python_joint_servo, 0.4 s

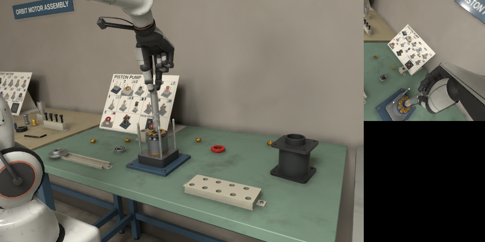R joints 12 -11 108 7 60 -57, 561 -17 285, 3 -1 -100, 94 33 3, 10, tips 22 51 176, 34 81 178, 9 83 178, -14 61 79, -31 60 72. Torso joints 406. Base. Camera -209 -585 432, 82 49 -28, 50 -86 -5
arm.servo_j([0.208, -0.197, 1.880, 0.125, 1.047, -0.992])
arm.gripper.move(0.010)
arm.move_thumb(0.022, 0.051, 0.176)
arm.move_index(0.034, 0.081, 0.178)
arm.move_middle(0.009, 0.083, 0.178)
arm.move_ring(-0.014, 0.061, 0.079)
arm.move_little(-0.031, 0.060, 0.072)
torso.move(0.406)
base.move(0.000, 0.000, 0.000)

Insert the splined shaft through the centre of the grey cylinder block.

arm.servo_j([0.210, -0.199, 1.912, 0.151, 1.009, -1.001])
arm.gripper.move(0.000)
arm.move_thumb(0.025, 0.079, 0.165)
arm.move_index(0.031, 0.068, 0.173)
arm.move_middle(0.008, 0.067, 0.171)
arm.move_ring(-0.015, 0.062, 0.079)
arm.move_little(-0.030, 0.059, 0.073)
